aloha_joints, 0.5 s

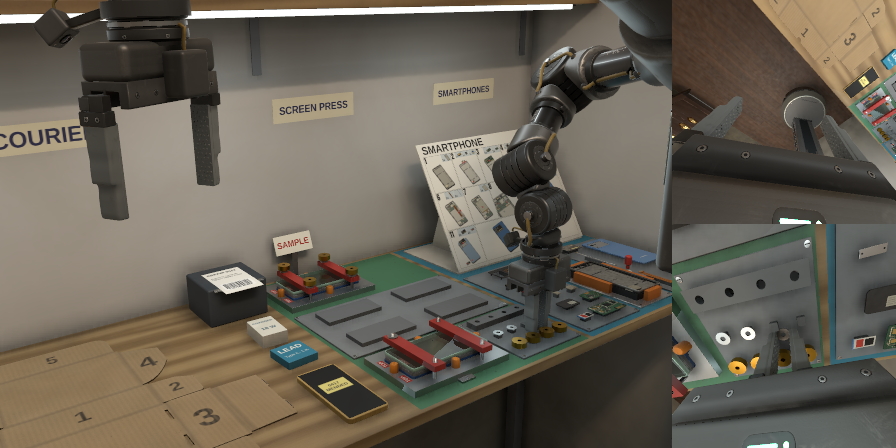R joints 75 50 -124 125 -56 -32 7, 311 -326 866, 0 0 -100, -50 -87 0, 16. L joints 137 38 -133 99 -75 33 141, 516 366 1258, 0 0 -100, 0 -100 0, 110. Torso joints 864. Base. Camera 133 802 1391, 43 -85 -29, -90 -44 -3
[2.397, 0.669, -2.323, 1.726, -1.308, 0.583, 2.464, 1.00, 1.312, 0.880, -2.159, 2.187, -0.972, -0.566, 0.128, 0.15, 0.864, 0.000, 0.000, 0.000]

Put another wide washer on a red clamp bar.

[2.393, 0.670, -2.324, 1.723, -1.306, 0.581, 2.461, 1.00, 1.421, 0.779, -2.155, 2.272, -1.078, -0.509, 0.343, 0.10, 0.865, 0.000, 0.000, 0.000]
